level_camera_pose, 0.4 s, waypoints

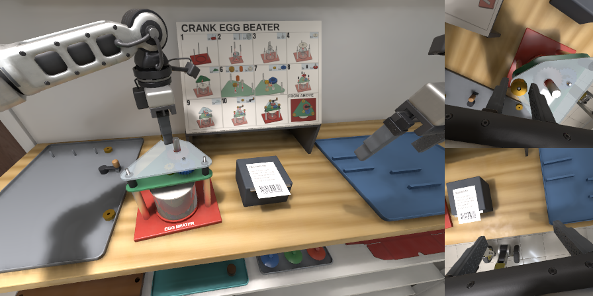R 293 193 255, -7 94 34, 98 0 20, 110. L -133 243 375, 0 100 0, 40 0 -92, 35. Base. Camera 420, 0 60 80, 100 0 0
R573548314493594534598500520110 L467561344500600500540500408035 B500500500

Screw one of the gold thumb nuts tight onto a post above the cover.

L467561344500600500596500472035
